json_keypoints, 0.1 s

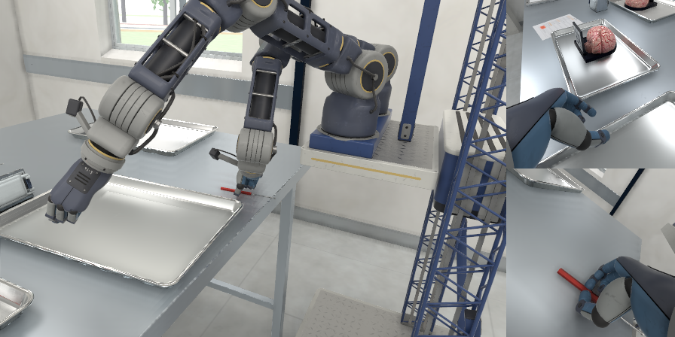R 428 316 -2, 31 4 -95, 12 -99 0, 0, tips 15 27 90, 16 44 91, 6 37 56, -8 34 51. L 542 737 124, 58 -27 -77, 6 -93 37, 16, tips 13 -19 105, 13 -60 105, 5 -37 62, -9 -34 56. Camera 38 1111 436, 37 -84 -38, -91 -42 4
{"right": {"points": [391.3, 311.3, 112.6, 426.9, 325.9, -1.6, 429.3, 305.7, -1.6], "thumb": [14.8, 27.4, 90.0], "index": [16.3, 43.9, 91.3], "middle": [5.6, 36.8, 55.9], "ring": [-8.4, 33.9, 50.6]}, "left": {"points": [472.2, 769.5, 216.2, 543.3, 720.5, 131.0, 541.3, 754.4, 117.6], "thumb": [12.6, -19.3, 104.8], "index": [13.0, -60.0, 105.3], "middle": [5.5, -36.8, 62.0], "ring": [-8.6, -33.6, 55.8]}}

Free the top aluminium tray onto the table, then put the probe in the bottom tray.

{"right": {"points": [391.8, 311.3, 113.6, 427.1, 326.0, -0.6, 429.5, 306.0, -0.6], "thumb": [14.8, 30.7, 89.2], "index": [16.3, 40.8, 89.2], "middle": [5.5, 36.8, 54.9], "ring": [-8.4, 34.4, 49.5]}, "left": {"points": [472.2, 769.5, 216.3, 543.4, 720.4, 131.1, 541.3, 754.5, 117.7], "thumb": [12.5, -19.2, 104.8], "index": [12.6, -59.4, 105.5], "middle": [5.5, -36.9, 62.0], "ring": [-8.6, -33.4, 56.0]}}
